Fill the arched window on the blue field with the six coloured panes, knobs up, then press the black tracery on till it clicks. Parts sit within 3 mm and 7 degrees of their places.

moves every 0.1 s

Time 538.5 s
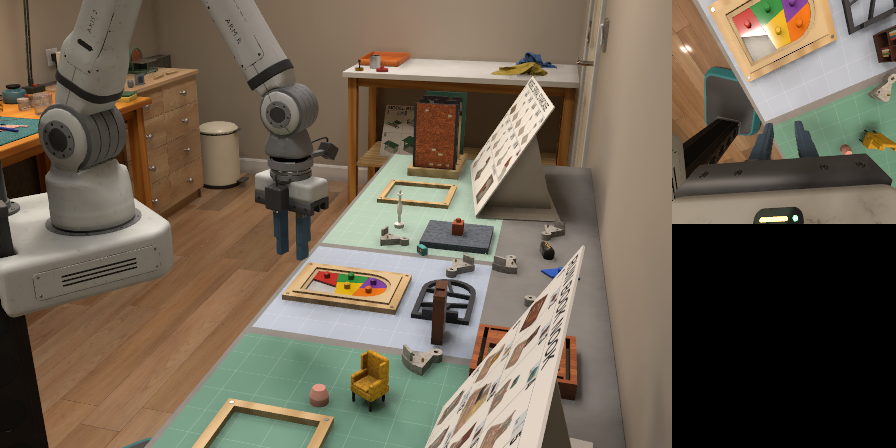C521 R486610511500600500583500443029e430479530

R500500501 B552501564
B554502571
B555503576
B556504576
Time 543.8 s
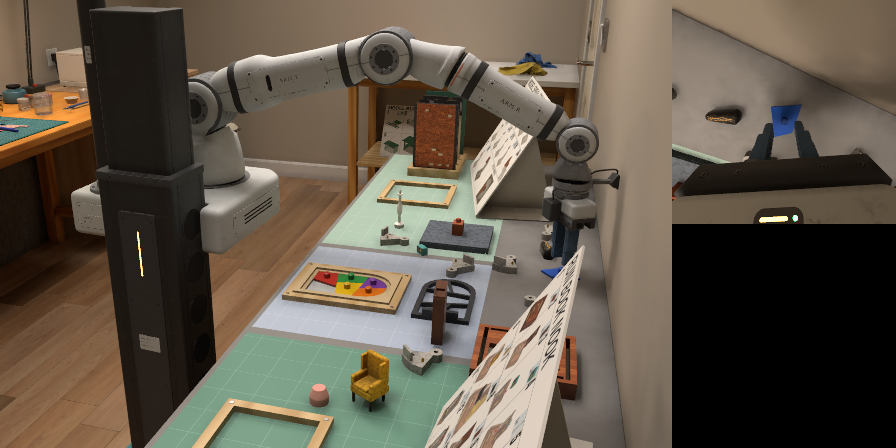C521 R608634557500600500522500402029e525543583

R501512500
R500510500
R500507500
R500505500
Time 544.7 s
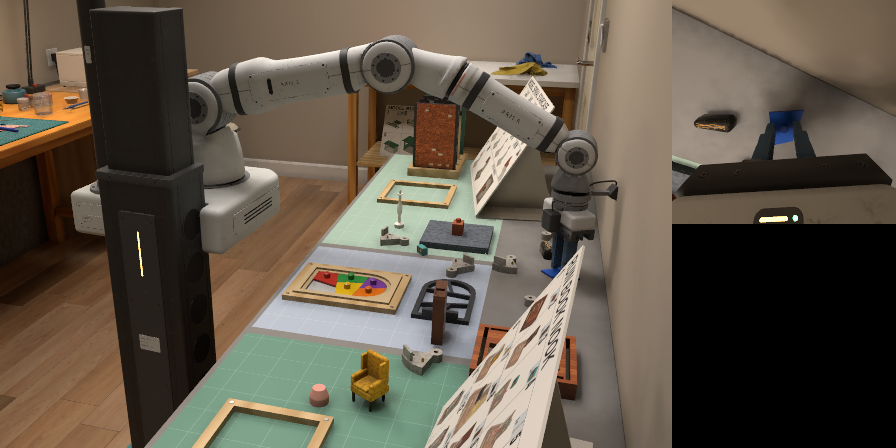C521 R608639557500600500522500403024e526546582

hold
hold
hold
hold
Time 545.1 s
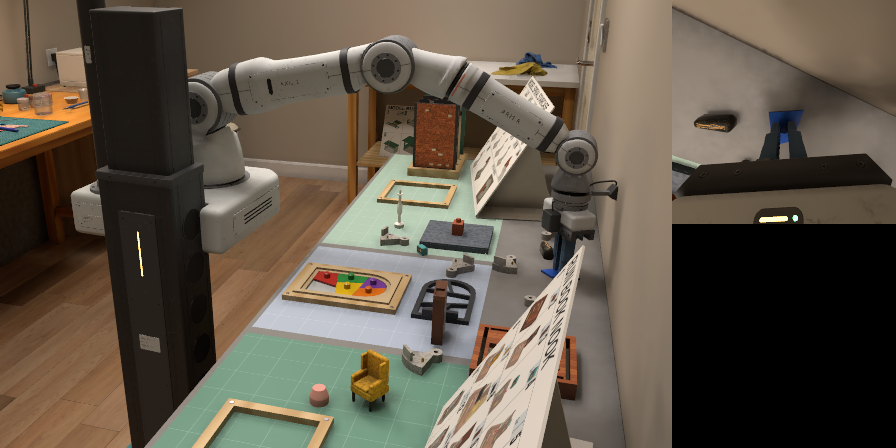C521 R608639557500600500522500403010e526546582

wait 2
R500493500
R499486500500502500500
R497475500500512500500
R492468499500523500500
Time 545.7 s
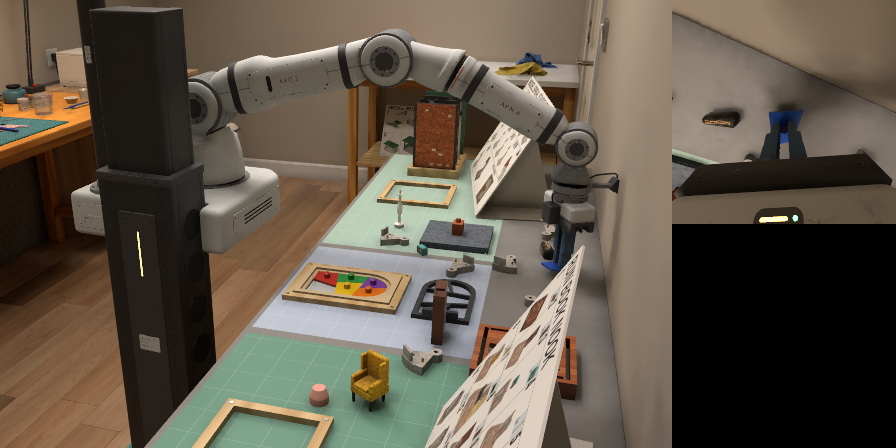C521 R608634557500600500515500401010e525542583

R483468497500529500500
R475473496500530500500
R469479495500531500500
R465485495500531501500
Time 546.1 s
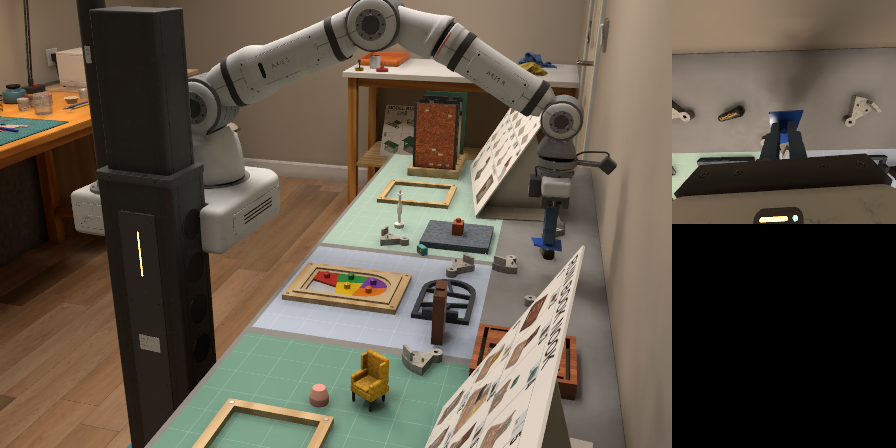C521 R598622556501600500472500404010e518525582

R463490494500530501500
R462493494500530501500
R462496494500530500500
R462497494500530500500
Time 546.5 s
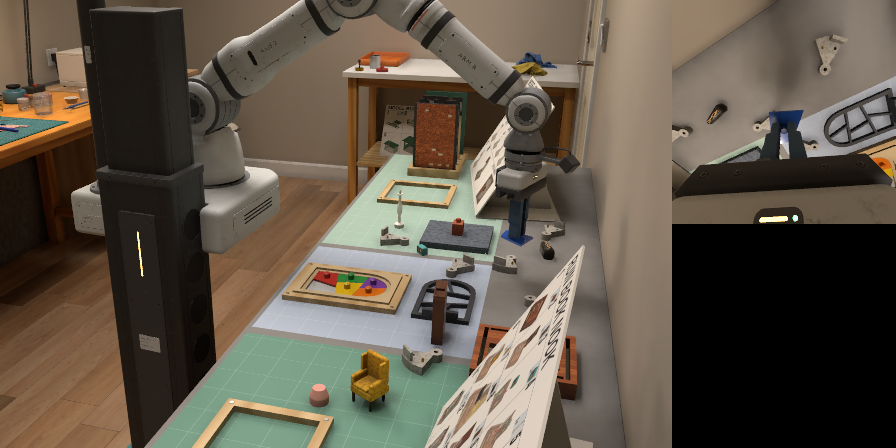C521 R582619553501600500433500426010e509511582

R462499494500531501500
R462499494500531501500
R462500495500530501500
R462499495500530500500
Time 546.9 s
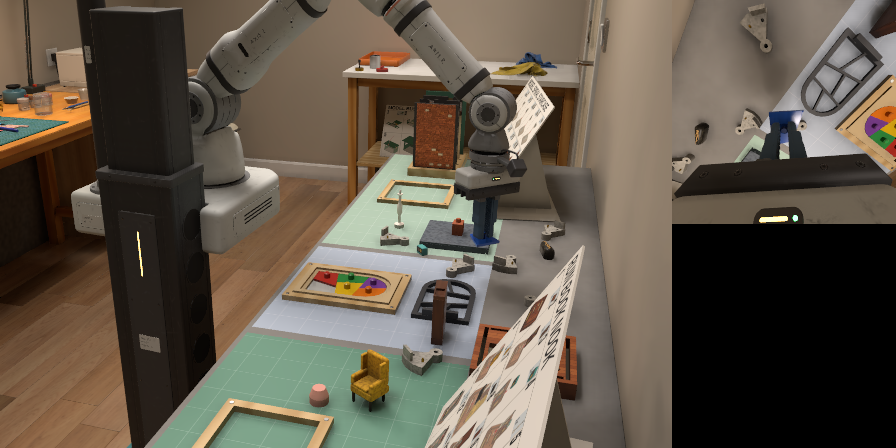C521 R566619551500600500407500462010e501502580

R462499494500530500500
R462499494500530500500
R462500494500530501500
R461500494500531501500
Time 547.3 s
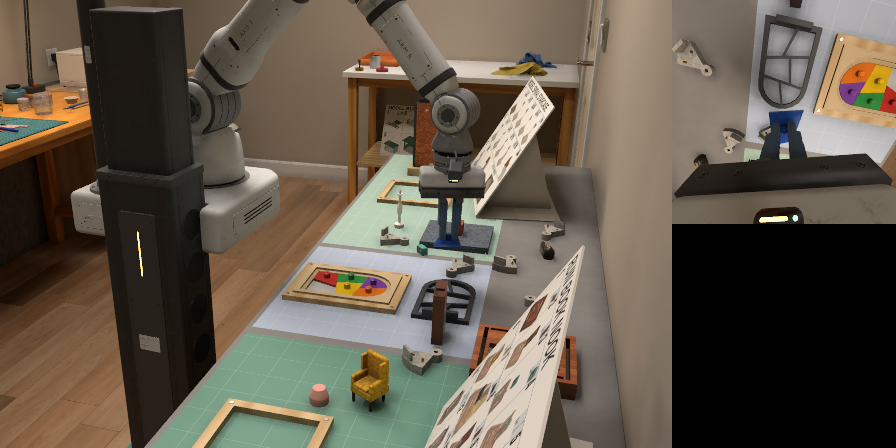C521 R550619548500600500400500506010e492495579

R461499494500531501500
R462499494500530500500
R462500494499530500500
R462500495500530501500
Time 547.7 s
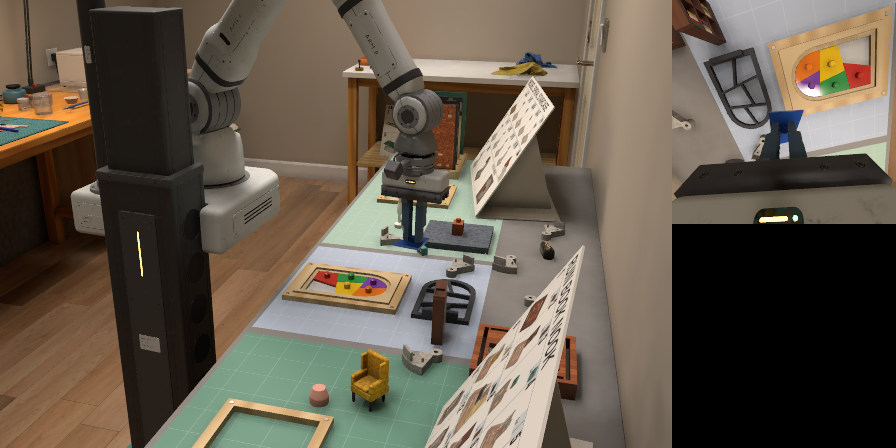C521 R533619546501600500413501549010e483490578

R462499495500530501500
R462499494500530500500
R462501494500531500500
R462502494500531501500
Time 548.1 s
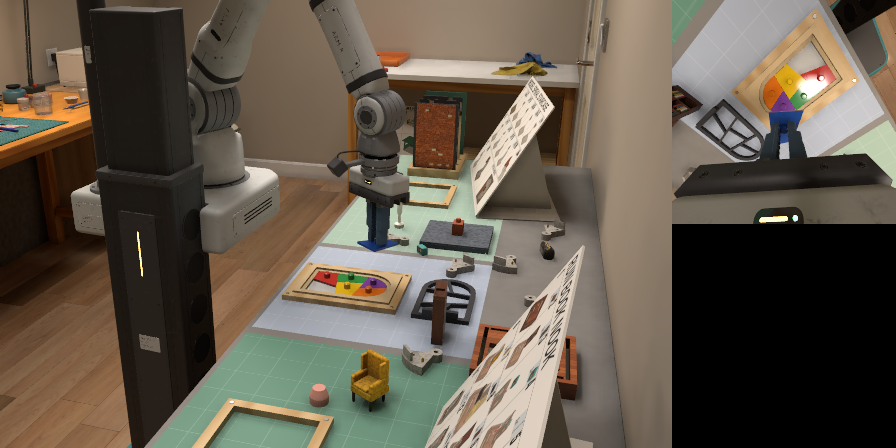C521 R517619543501600500443500582010e475485577

R462504494500530501500
R463506494499530501500
R464511495500530500500
R467516496500530500500
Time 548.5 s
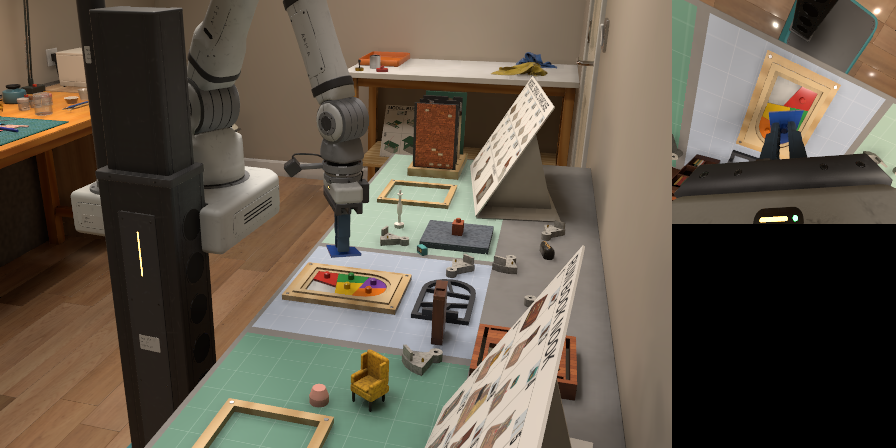C521 R503621541500600500479500598010e469484574

R474524496500530501500
R483529498500528501500
R492524499500519501500
R497515500499510500500
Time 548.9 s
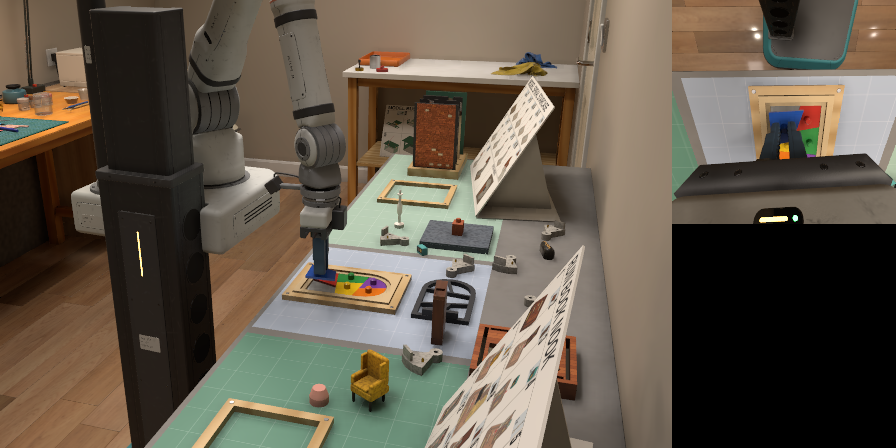C521 R493633540500600501522499597010e471489566

R500507500499504500500
R501504500
R501502500
R500501500
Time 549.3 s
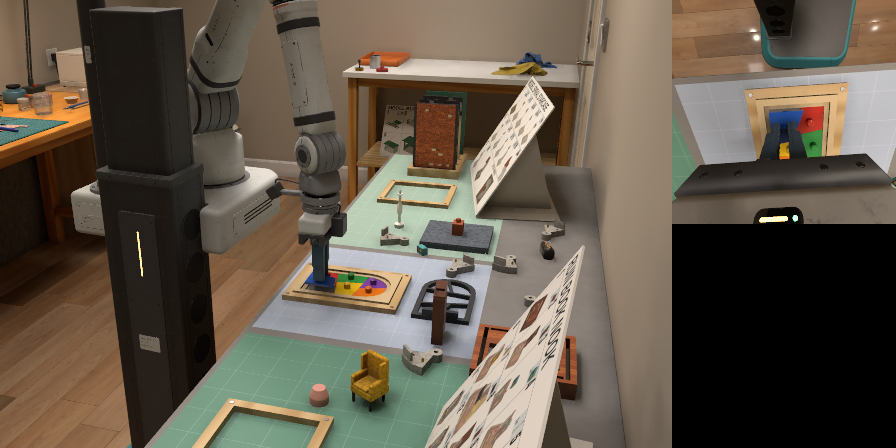C521 R493635540500600500526500597010e472490565

hold
R500501500
hold
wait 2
R500501500
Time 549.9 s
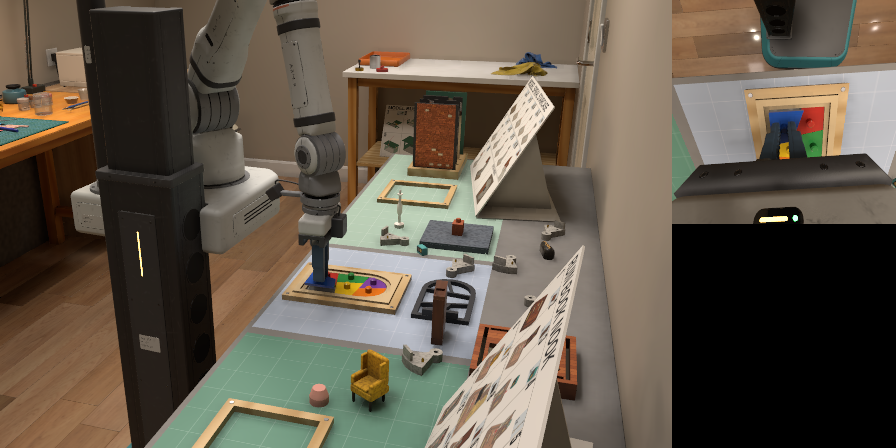C521 R493636540500600500526500597010e472490565

R500502500
R500503500
R501503500
R501503500
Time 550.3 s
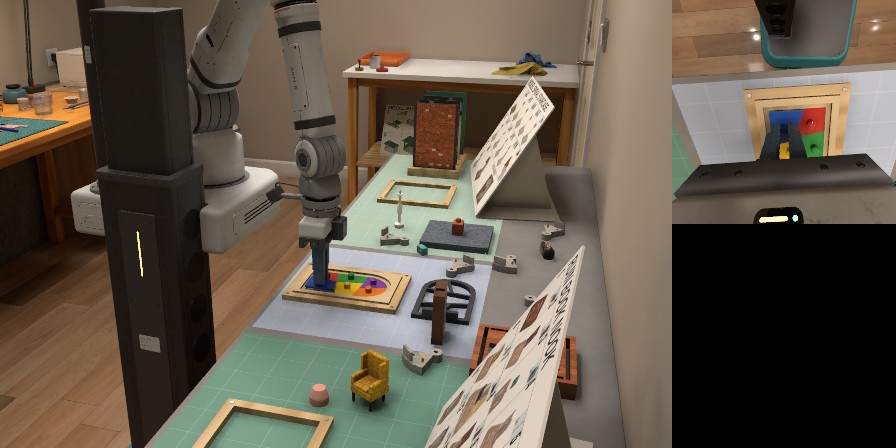C521 R494637540500600500526500597010e473491564

R500502500
hold
R500501500
R500502500
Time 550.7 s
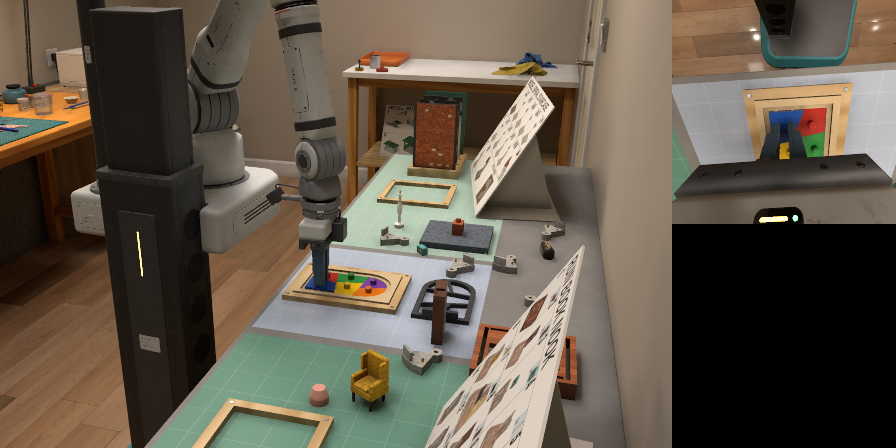C521 R494637540500600500526500597010e474492563

R500503500
R500503500
R500503500
R500502500
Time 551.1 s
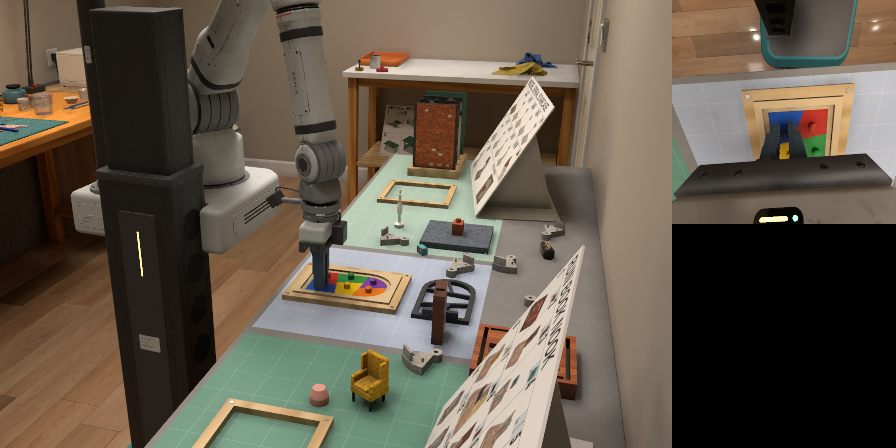C521 R494639540500600500526500597010e474493562

R500502500
hold
hold
R500500500
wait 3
R500500500500500500510
hold
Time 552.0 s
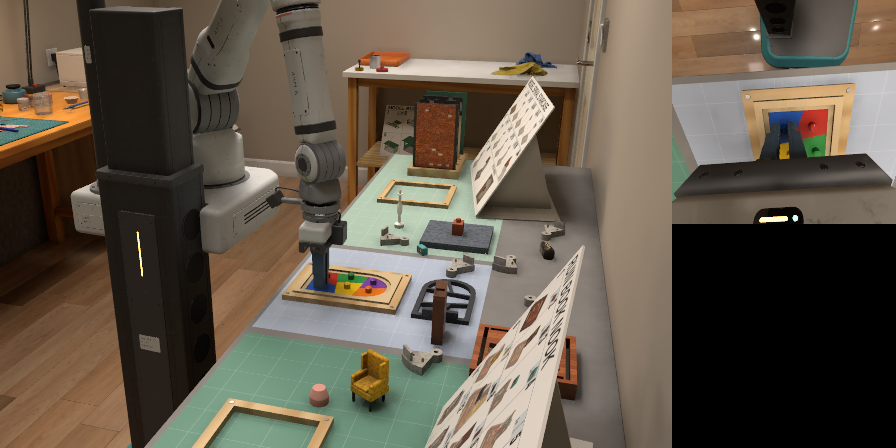C521 R494639540500600500526500597010e474493562

hold
hold
R500498500
R500492500
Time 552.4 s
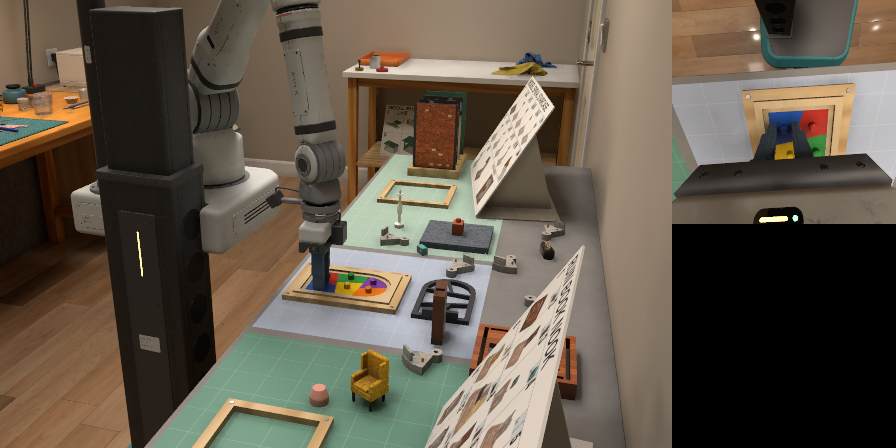C521 R494639540500600500526500597020e474492563

R501486500500494500500
R501482500500483500500
R503480498500473500497
R506481497501470500500
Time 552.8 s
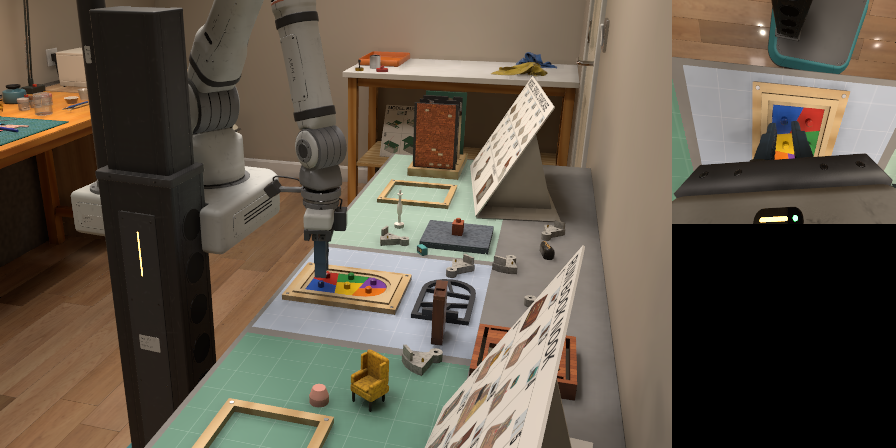C521 R494632539500600500504500600020e470488567

R510482495501469500500
R513485493500469500500
R515488491500469500500
R516491491500469500500
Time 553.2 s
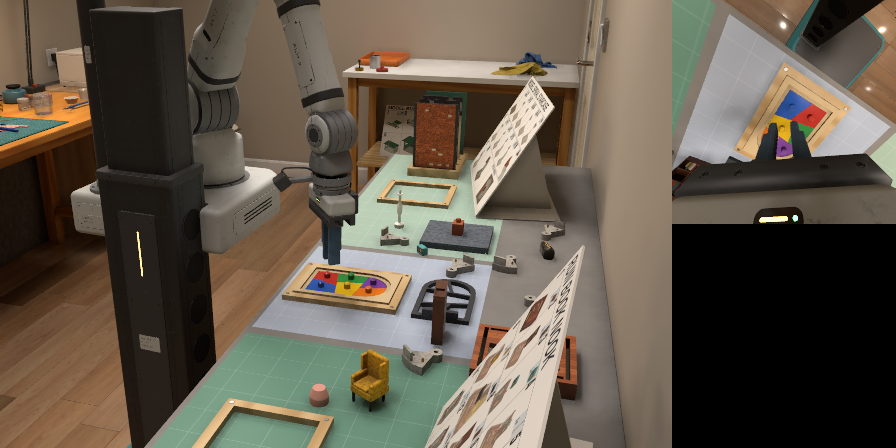C521 R499625536500600500459500591017e469486570

R517493490500470500500
R518494491500470500500
R518495490500469500500
R518497490500469500500
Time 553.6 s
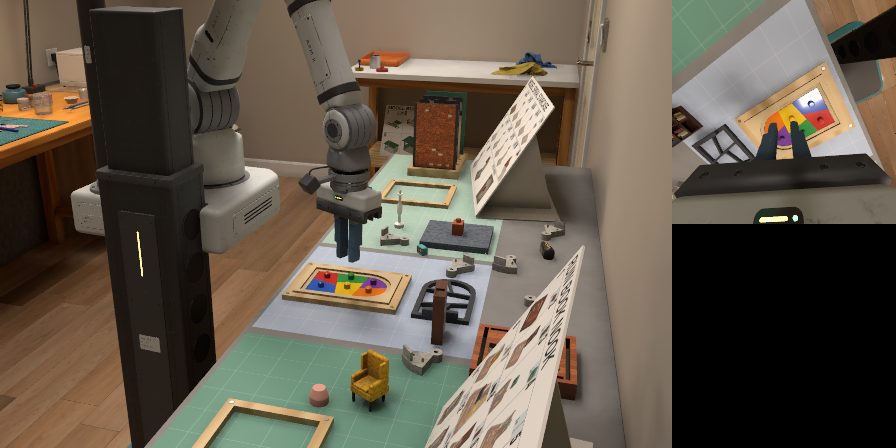C521 R506623533500600500427500569017e472487570

R519498489500469500500
R519499490500469500500
R519499490501469500500
R518499490501470499500
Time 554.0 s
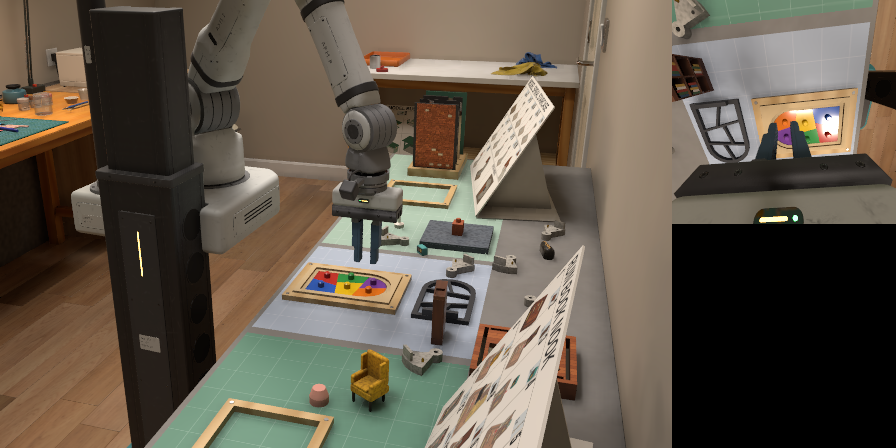C521 R515622528499600500403499524017e475490568

R518500490500470499500
R519500490500469500500
R519500490500469500500
R518501489500469500500
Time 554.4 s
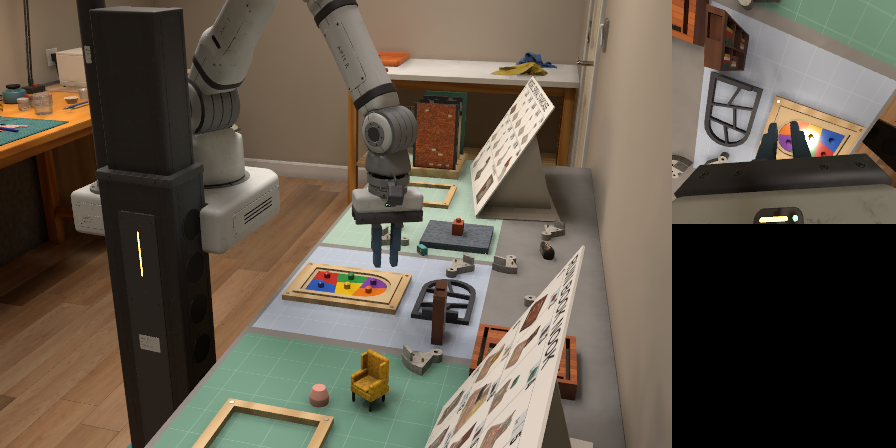C521 R523622524500600500402500479017e479493566

R518501490500469500500
R519502490500469500500
R519503490500470499500
R518505490500470499500
